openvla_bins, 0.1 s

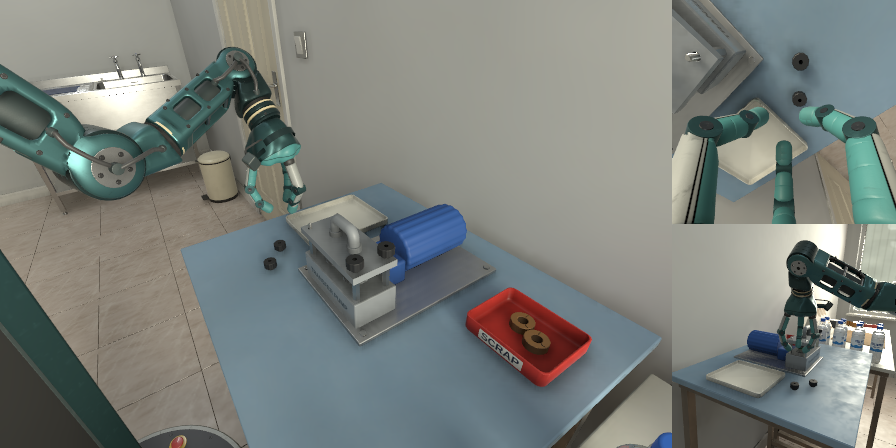R -105 -43 672, 7 85 52, -74 -30 59, 37, tips 0 -27 152, 23 13 153, -23 13 152. Base. Camera 435, -6 -85 -52

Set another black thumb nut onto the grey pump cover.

123 138 138 128 133 132 63 128 128 128 128 128 128 128 128 128 128 128 128
